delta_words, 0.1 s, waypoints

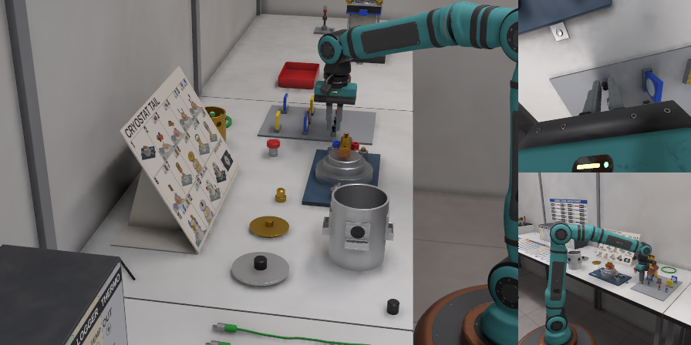R 211 792 1938, 0 100 0, -98 0 18, 14. Camera 827, 0 44 90, 100 -1 0

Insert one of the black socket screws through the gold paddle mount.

R up 14 near 1 tipright 1 close 13
